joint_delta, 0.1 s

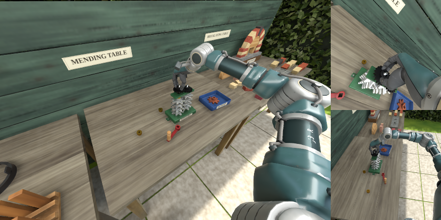R joints 100 64 -91 87 84 -61 14, 631 -327 226, 2 -2 -100, 98 19 1, 22, tips 15 27 124, 24 63 125, 7 65 126, -10 43 56, -22 42 51. Torso joints 629. Base. Head -23 42. Camera 130 -37 576, 68 -28 -68, -39 -92 0

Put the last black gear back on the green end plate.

R485504498507490517506485t502526491i498488496m499486494r500500500l501500500 B500500500
